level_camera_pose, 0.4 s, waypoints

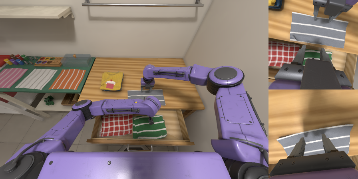R 94 610 437, 0 100 8, 100 0 1, 58. L 72 570 282, -1 88 48, 100 1 0, 51. Base. Head 0 54. Camera 1460, 0 81 58, 100 0 0
R524653359500600508600500501058 L518643321499588548600501500051 B500500500 E500500

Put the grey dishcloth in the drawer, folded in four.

R524662361500600508600500501058 L518643321500588548600500500051 E501500
